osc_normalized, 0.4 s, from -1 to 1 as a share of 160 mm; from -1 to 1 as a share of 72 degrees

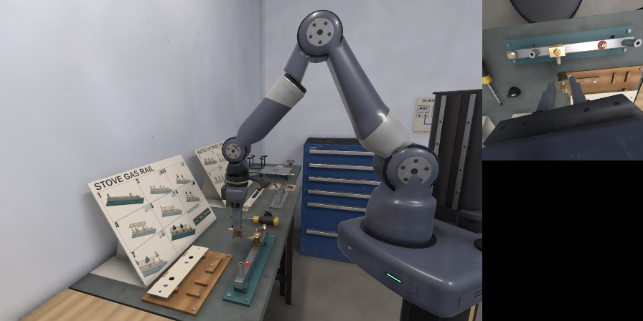R 400 -239 110, 1 0 -100, 49 87 0, 29. Base. Camera 631 390 438, -36 -91 -20, -93 37 -2

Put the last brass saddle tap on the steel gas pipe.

[0.073, 0.500, -0.003, -0.003, -0.001, -0.114, 0.61, 0.000, 0.000, 0.000]
